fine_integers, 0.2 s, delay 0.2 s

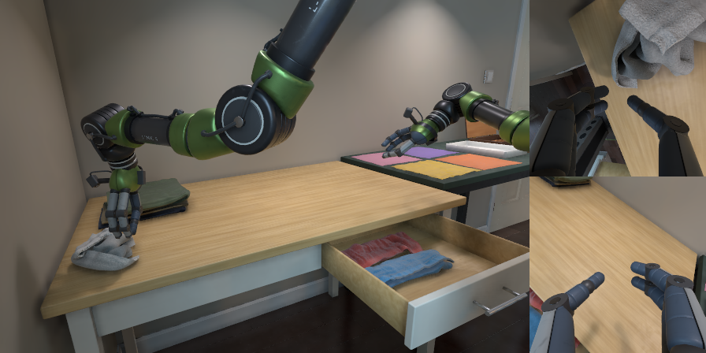R 515 -181 1001, 74 39 -55, 63 -69 36, 36, tips 0 -27 145, 12 26 147, -12 26 146. L 496 596 906, -27 11 -96, 88 -38 -29, 26, tips 0 22 145, 12 -21 147, -12 -21 146. Base. Camera -201 533 1184, 90 -36 -26, -38 -92 -5
51537,-18133,100066,-24561,-12243,-14860,3631,0,-2719,14498,1151,2621,14654,-1151,2622,14649,49611,59585,90612,-24075,-15911,2367,2577,0,2204,14527,1151,-2083,14663,-1152,-2082,14628,0,0,0

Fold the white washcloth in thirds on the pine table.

51536,-18137,100065,-24560,-12238,-14860,3621,0,-2747,14504,1152,2619,14625,-1151,2621,14620,48478,59466,89894,-21725,-20682,1918,2598,0,2165,14550,1151,-2059,14699,-1152,-2099,14626,-4,-2,1
